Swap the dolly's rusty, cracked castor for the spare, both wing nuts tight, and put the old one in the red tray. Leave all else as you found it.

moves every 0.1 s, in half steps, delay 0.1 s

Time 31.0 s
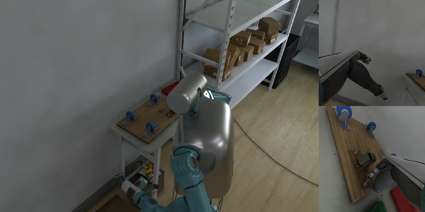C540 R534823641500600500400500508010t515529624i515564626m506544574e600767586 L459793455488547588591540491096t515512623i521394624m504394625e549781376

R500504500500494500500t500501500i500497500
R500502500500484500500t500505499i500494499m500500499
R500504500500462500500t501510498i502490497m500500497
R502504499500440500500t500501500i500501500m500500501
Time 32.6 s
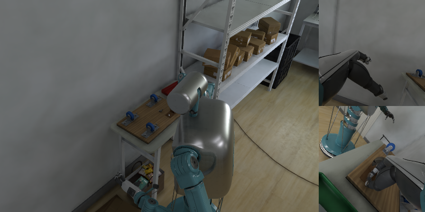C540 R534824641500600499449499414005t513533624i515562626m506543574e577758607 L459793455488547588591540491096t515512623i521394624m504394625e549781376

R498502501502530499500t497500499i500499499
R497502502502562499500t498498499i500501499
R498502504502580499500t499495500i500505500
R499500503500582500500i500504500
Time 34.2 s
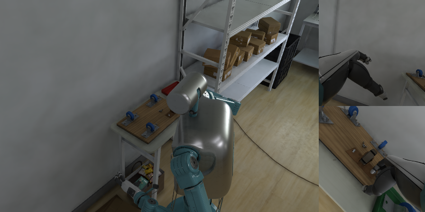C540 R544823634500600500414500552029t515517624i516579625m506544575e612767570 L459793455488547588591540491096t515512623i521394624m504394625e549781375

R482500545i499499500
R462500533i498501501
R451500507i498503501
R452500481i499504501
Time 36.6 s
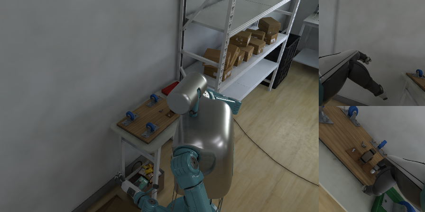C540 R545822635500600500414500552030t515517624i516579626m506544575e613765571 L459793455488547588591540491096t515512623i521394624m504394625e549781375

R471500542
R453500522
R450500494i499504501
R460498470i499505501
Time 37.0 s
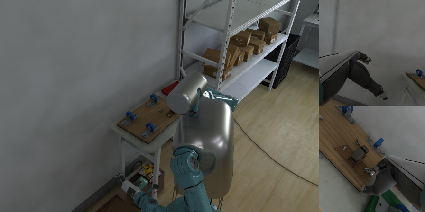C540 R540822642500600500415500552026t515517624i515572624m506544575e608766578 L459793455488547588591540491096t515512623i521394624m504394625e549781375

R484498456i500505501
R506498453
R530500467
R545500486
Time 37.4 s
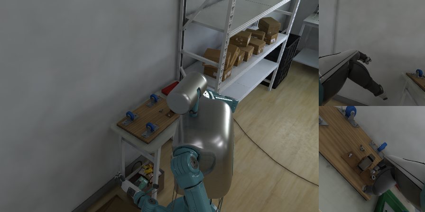C540 R537822635500600500415500552030t515517624i514580626m506544575e610766574 L459793455488547588591540491096t515512623i521394624m504394625e549781375

R546500513i500496500
R535500533i500495499
R512500549i500494499
R488500551
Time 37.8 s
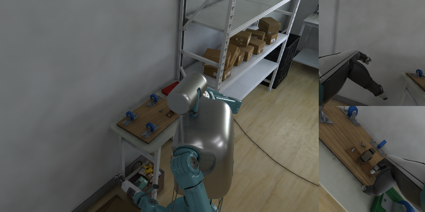C540 R545822635500600500414500552029t515517624i516578626m506544575e613764571 L459793455488547588591540491096t515512623i521394624m504394625e549781375

R465500536i499500500e476496543
R452500513i499503500
R457500485i499504501
R471498468i499505501
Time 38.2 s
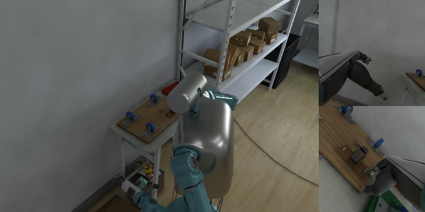C540 R539822642500600500415500552026t515517624i515573625m506544575e609764579 L459793455488547588591540491096t515512623i521394624m504394625e549781375

R484498472i500504501
Ri500502500
R497500502i501500500
R498500508i501499500
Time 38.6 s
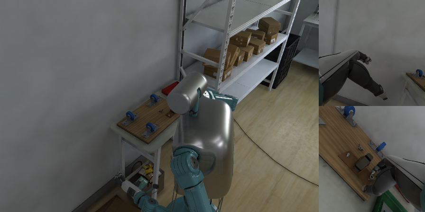C540 R537822638500600500415500552029t515517624i514579626m506544575e609765578 L459793455488547588591540491096t515512623i521394624m504394625e549781375

R498500508i501498500
hold
hold
hold
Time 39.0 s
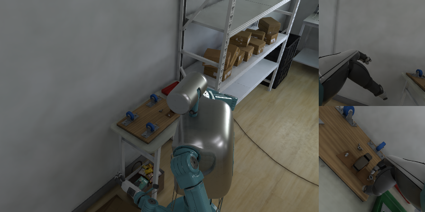C540 R536822639500600500415500552029t515517624i515577626m506544575e609765579 L459793455488547588591540491096t515512623i521394624m504394625e549781375

R497502502500508500500t500501500i500498499
R494502506500516500500t500505500i500494499m500500498
R495504507500514500500t500504500i500495500m501500500
R498504508t500502500i500498500
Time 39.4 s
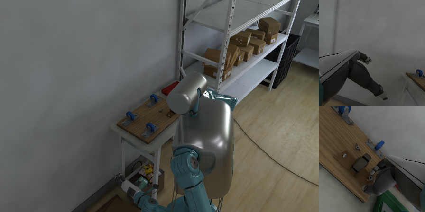C540 R535822640500600500418500558024t515520624i515574625m506544574e608766578 L459793455488547588591540491096t515512623i521394624m504394625e549781375

R498504508t500505500i500495500m500500499
R497502506t500503500i500497500m499500500
R495502503t500503500i500496500
R495504503t500503500i500496500m500500501
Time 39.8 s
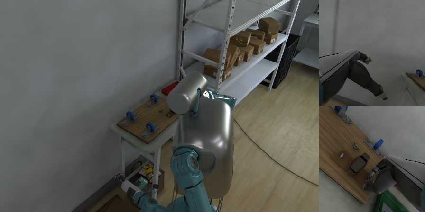C540 R535823641500600500419500559018t515523624i515570625m506544573e607766579 L459793455488547588591540491096t515512623i521394624m504394625e549781375

R497504502
R499504503t500503500i500496500
R498504501t500503500i500496500
Rt500503500i500496500
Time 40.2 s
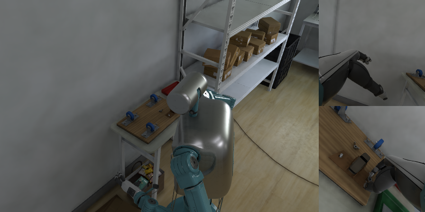C540 R534823641500600500419500559013t516526624i516565625m506544574e606767580 L459793455488547588591540491096t515512623i521394624m504394625e549781375

Rt500504500
Rt499500500i499500500
Rt500504499i500496499m500500499
Rt500501500i499500500m500500501
Rt500501500i500499500m500500501
Rt500504499i501495499m500500498
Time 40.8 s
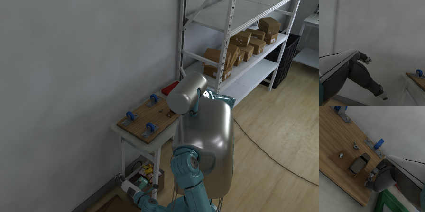C540 R534824641500600500419500559007t515531624i515562625m506544575e606767580 L459793455488547588591540491096t515512623i521394624m504394625e549781375

Rt500508498i501491498m500500497
Rt500509498i501491497m500500497
Rm500500497
R502500499500494500500i501492497m500500497
R502500499500468500500m500500497
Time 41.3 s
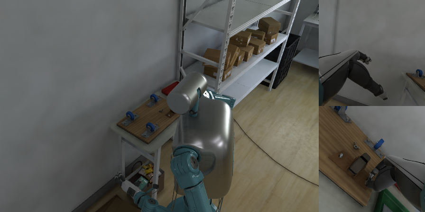C540 R534824641500600500419500558003t515533624i516559625m506544570e606767580 L459793455488547588591540491096t515512623i521394624m504394625e549781375

R503502501499440498500m500500497
R501502502500426500500m500500497
R501500502500422500500
R500500500500422500500m500500497
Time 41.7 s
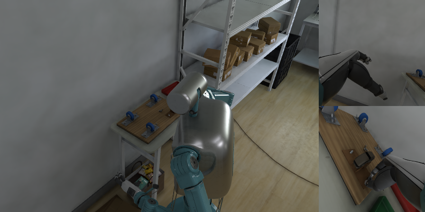C540 R534824641500600500402500521003t517534624i516559625m507544567e605762586 L459793455488547588591540491096t515512623i521394624m504394625e549781375

R500500500500420500500
R501500502500420500500
R499500503500426500500m500501498
R499498503500454500500
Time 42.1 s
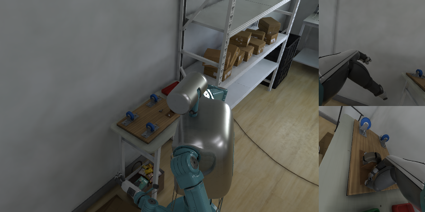C540 R534824641500600500406500466003t516534624i516559624m507544564e596761595 L459793455488547588591540491096t515512623i521394624m504394625e549781375

R498496501500482500500
R500490500
R500482500
R500476500t499506498i501493498
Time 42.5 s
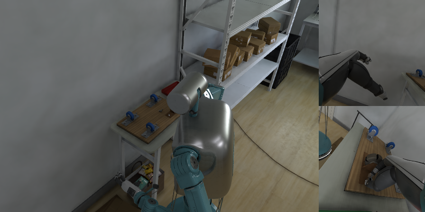C540 R534822641500600500412500453003t516534624i516559624m507545563e591760599 L459793455488547588591540491096t515512623i521394624m504394625e549781375

R500472500t500502499i501496499
R500480500i501497500m500500502
R500492500t500502500m500499503
hold
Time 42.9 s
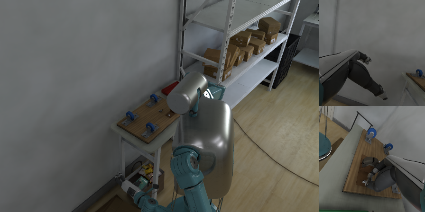C540 R534818641500600500412500453005t515533623i516560625m507545564e593758599 L459793455488547588591540491096t515512623i521394624m504394625e549781375

Rt501503500
Rt501505499i500496499m500500501
hold
hold
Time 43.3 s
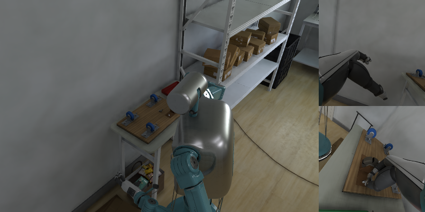C540 R534818641500600500412500453004t515533624i516559625m507544566e593758599 L459793455488547588591540491096t515512623i521394624m504394625e549781375

R487500510500510500500
R475500521500522500500
R461500532500536500500
R449500540500546500500
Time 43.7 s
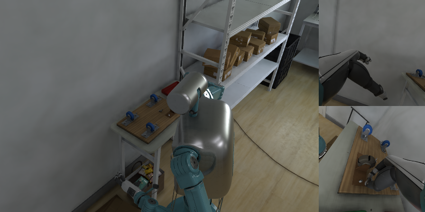C540 R530818645500600500406500466004t515533624i516559625m507544566e591758600 L459793455488547588591540491096t515512623i521394624m504394625e549781375

R441504545500554500500t501505499i501495499e478496515
R441512545500554500500t501506498i501494498e477494516
R457524534501542502500t501507498i501493498m500500499
R475532521501528502500t501508498i501492497m500501498
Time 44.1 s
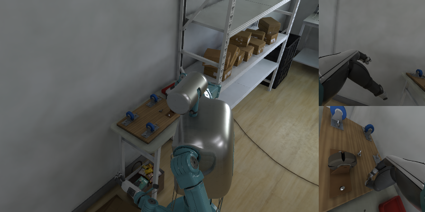C540 R519819653501600499400501497003t515533624i516559625m507544566e587758602 L459793455488547588591540491096t515512623i521394624m504394625e549781375

R489530509501514502500i501491497
R497522502t501509497i501490497m500501498
R500516500500502500500t501507498i500494498
R500508500t501504499i500497499
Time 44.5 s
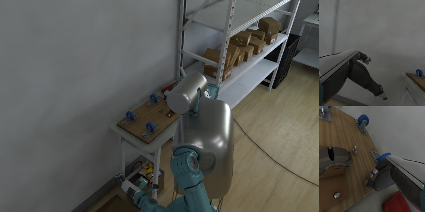C540 R517825655500600500400500507003t515533624i516558625m507545564e584760603 L459793455488547588591540491096t515512623i521394624m504394625e549781375

Rt501505499m500499501
Rt501506499i501496499
Rt501507498i501494498
R502506499t501508498i501493498
Rt501509497i501492497m500501499
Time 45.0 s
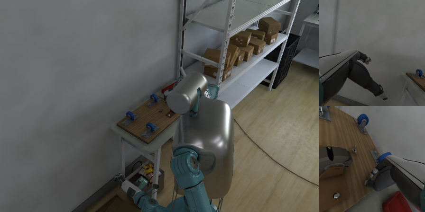C540 R517825655500600500400500507003t516533624i516558625m507544565e584760603 L459793455488547588591540491096t515512623i521394624m504394625e549781375

R502504499t501505499i501496499m500500499
R502502499t500499500i500501500m500499500
R502498499m500499501
Rt500498500i500502500
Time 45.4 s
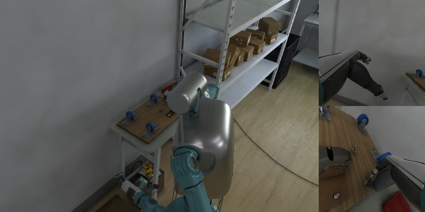C540 R517825655500600499400500507005t515532624i516560625m507544564e584760603 L459793455488547588591540491096t515512623i521394624m504394625e549781375

R500492500t500498500i500502500
R500482500t500497500i500503500
R500470500i499504500m500500502
R500464500t500498500m500500505
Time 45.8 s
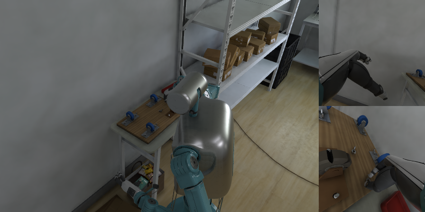C540 R517822655500600500400500507009t515529624i516562625m507544565e585759603 L459793455488547588591540491096t515512623i521394624m504394625e549781375

R500458500500504500500t500496500i499506500
R501454502500510500500t500492500i500509500m499501504
R501444497496524500500m499501503
R504432491489542501500m500500502
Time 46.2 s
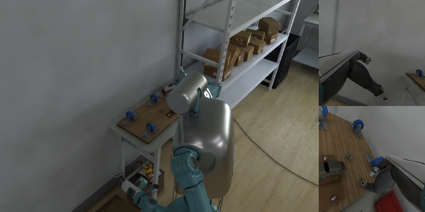C540 R517813655500600499401500512019t515524624i515571625m506544570e588757603 L459793455488547588591540491096t515512623i521394624m504394625e549781375

R508436482487564505500m500500502e549482477
R514456471485584506500m500500502e557492463
R516476463484594512500e552510454
R516488459486598515500m500499501e543534446
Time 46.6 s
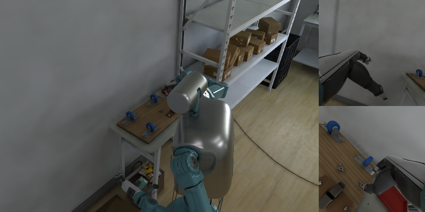C540 R519802649492599491424500564023t515521624i515573625m506544573e600754595 L459793455488547588591540491096t515512623i521394624m504394625e549781375

R516496456487600517500m500499501e527550446
R516500456490600519500e513558446
R516502456495600519500
R518502455497600520500
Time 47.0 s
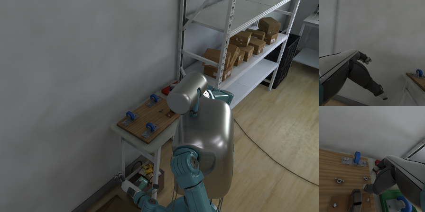C540 R522801640474596496484499599023t515521624i515573625m506543574e603766584 L459793455488547588591540491096t515512623i521394624m504394625e549781375

R516502456500594521500
R513502458503586517500e460560479
R510502465503574514500e457548490
R507504473503560510500e460538498
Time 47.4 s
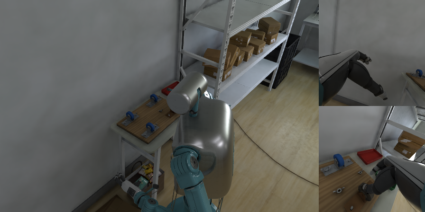C540 R525801632465592518544500590023t515521624i515573625m506543574e597779578 L459793455488547588591540491096t515512623i521394624m504394625e549781375

R505506481503542505500
R502506487501526502500
R501506493500512500500
R499504498500504500500
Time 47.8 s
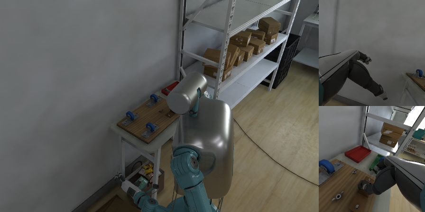C540 R526802629467591527563500578023t515521624i515573625m506543574e592783577 L459793455488547588591540491096t515512623i521394624m504394625e549781375

hold
hold
R500500500
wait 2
R500512500
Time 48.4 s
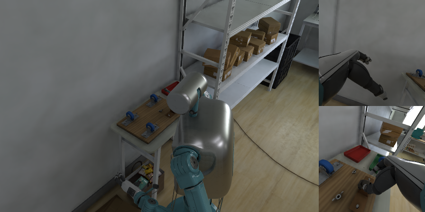C540 R526802630467590527563500578023t515521624i515573625m506543574e592783577 L459793455488547588591540491096t515512623i521394624m504394625e549781375

R500524500
R500532500
R501534502t500502500i500498500
R500530500t500504500i500496500
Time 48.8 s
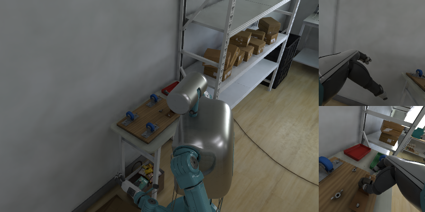C540 R526807630467591527563500578023t515521624i515573625m506543574e592784576 L459793455488547588591540491096t515512623i521394624m504394625e549781375

R500524500t501515497i501486497m500500498e502498496
R500516500t500503500i500497500m500500501
R500508500t500507499i500494499m500501500
R500504500t501515496i502485496m500500498
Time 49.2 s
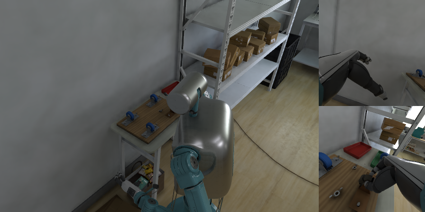C540 R526811630467591527563500578011t516529623i516566624m506543574e593784574 L459793455488547588591540491096t515512623i521394624m504394625e549781375

Rt502522492i503478492m500500497
Rt501515495i502485495m500500497
Rt501517495i502483495m500500497
Rt503529488i505471487m500500497
Rt504535483i506466482m500500497
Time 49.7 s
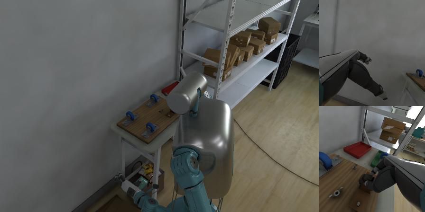C540 R526812630467590527563500578006t515532623i516563624m506544569e593784574 L459793455488547588591540491096t515512623i521394624m504394625e549781375

R500496500t505537482i507464481m500500497
R500490500m500500497
R500480500m500500497
R500472500m500500497
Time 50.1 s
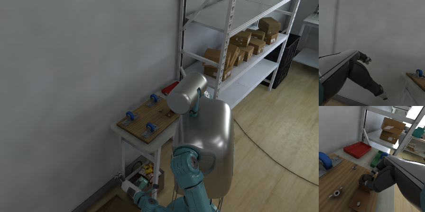C540 R526811630467591527563500578006t515532623i516562624m506544566e593784574 L459793455488547588591540491096t515512623i521394624m504394625e549781375

R500464500
R500458500499500498500t505537481m500501498
R500460500
R500468500e496492516
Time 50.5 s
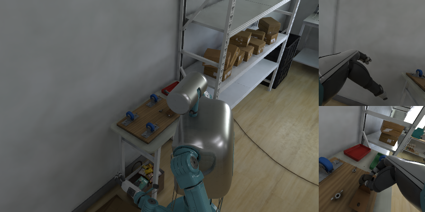C540 R526803630467591526563500578006t515532623i516562624m507544563e591784577 L459793455488547588591540491096t515512623i521394624m504394625e549781375

R499482498e499494510
Re500496504
R500498500
hold
